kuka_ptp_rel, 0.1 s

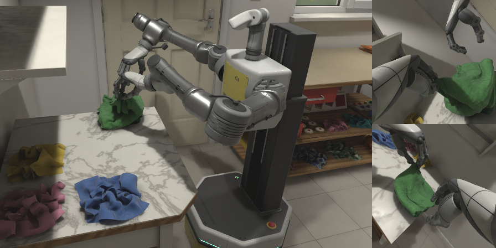R joints 80 74 -48 121 -100 77 -132, 525 -162 929, 7 3 -100, 94 34 8, 40, tips 14 23 134, 24 78 135, 6 79 135, -11 79 131. L joints 86 62 -62 119 -127 41 -134, 596 2 939, 48 -32 -82, -51 66 -55, 1, tips 18 -44 133, 25 -60 135, 7 -62 135, -11 -55 132. Torso joints 477. Base. Camera 743 1146 1457, -30 -82 -49, -95 31 5

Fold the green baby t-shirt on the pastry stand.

R: GRIP(40.0)
L: PTP_REL {A1 0.38, A2 -0.37, A3 0.50, A4 0.65, A5 -0.91, A6 1.71, A7 1.11}
L: GRIP(0.4)
